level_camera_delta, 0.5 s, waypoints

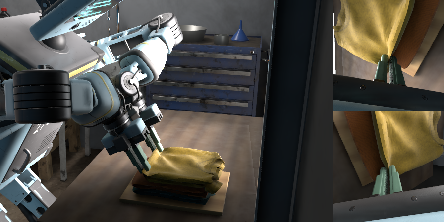R -54 489 968, 49 87 -6, 85 -49 -19, 7. L -22 489 1089, 47 87 -13, -86 49 15, 7. Base. Camera 575, 0 32 95, 100 -1 0

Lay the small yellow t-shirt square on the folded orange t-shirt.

R491496502499500496499 L491496502499499496499 B500500500
